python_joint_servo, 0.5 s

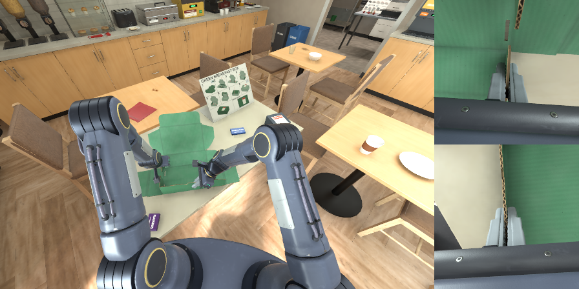R joints -30 70 -4 87 45 33 63, 413 177 50, -18 58 -79, 95 30 0, 3. L joints 6 43 -25 110 -8 -7 2, 500 375 53, 45 14 -88, -30 96 0, 3. Torso joints 569. Base. Camera 50 13 780, 65 10 -75, 15 -99 0
right.servo_j([-0.526, 1.223, -0.070, 1.514, 0.787, 0.582, 1.094])
right.gripper.move(0.003)
left.servo_j([0.099, 0.758, -0.429, 1.920, -0.139, -0.116, 0.031])
left.gripper.move(0.003)
torso.move(0.569)
base.move(0.000, 0.000, 0.000)

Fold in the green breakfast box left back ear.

right.servo_j([-0.530, 1.222, -0.068, 1.513, 0.796, 0.557, 1.096])
right.gripper.move(0.000)
left.servo_j([0.128, 0.811, -0.423, 2.020, -0.139, -0.340, 0.020])
left.gripper.move(0.004)
